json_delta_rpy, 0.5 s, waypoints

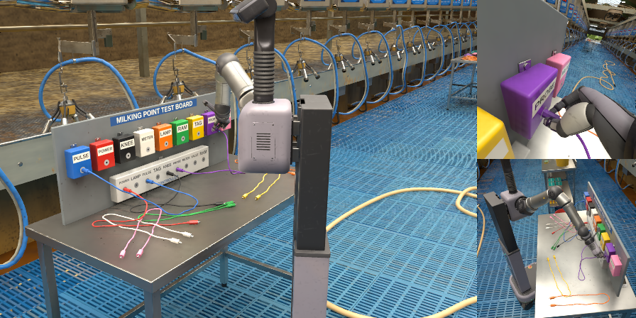R 303 -714 1004, 52 -30 -80, -50 -87 0, 3, tips 13 28 104, 13 50 106, 5 38 53, -8 37 46. Base. Camera -14 1434 1530, 9 -95 -30, -100 -10 0

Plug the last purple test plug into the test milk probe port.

{"arm": {"position": {"x": -31.3, "y": 32.4, "z": 7.2}, "rotation": {"roll": -2.7, "pitch": 1.4, "yaw": 3.3}, "grip": 0.25, "thumb": {"thumb_x": -0.1, "thumb_y": -14.7, "thumb_z": 0.9}, "index": {"index_x": -0.2, "index_y": 15.6, "index_z": -0.8}, "middle": {"middle_x": 0.0, "middle_y": 0.0, "middle_z": 2.0}, "ring": {"ring_x": 0.0, "ring_y": -1.0, "ring_z": 4.0}}, "base": {"forward": -0.2, "left": 0.1, "turn_left": 0.0}}
